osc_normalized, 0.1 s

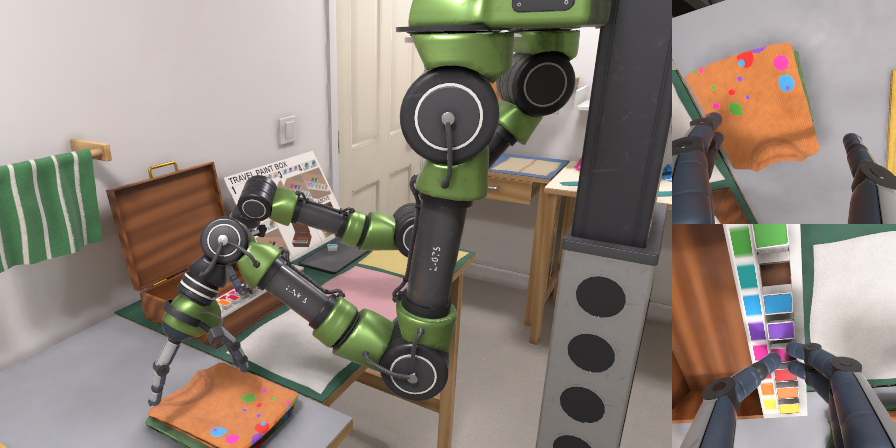R 617 86 98, 1 0 -100, -100 1 -1, 6, tips 0 -12 145, 12 11 146, -12 11 147. L 417 400 117, 0 0 -100, 34 94 0, 126, tips 0 75 145, 12 -74 147, -12 -74 147. Base. Camera -167 873 640, 52 -78 -34, -84 -54 -2

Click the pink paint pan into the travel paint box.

[-0.001, 0.000, -0.007, 0.000, 0.000, 0.000, 0.90, 0.000, 0.000, 0.000, 0.000, 0.000, 0.000, 0.000, 0.000, 0.000, 0.000, 0.000, 0.000, 0.000, 0.000, 0.000, -1.00, 0.000, 0.000, 0.000, 0.000, 0.000, 0.000, 0.000, 0.000, 0.000, 0.000, 0.000, 0.000]
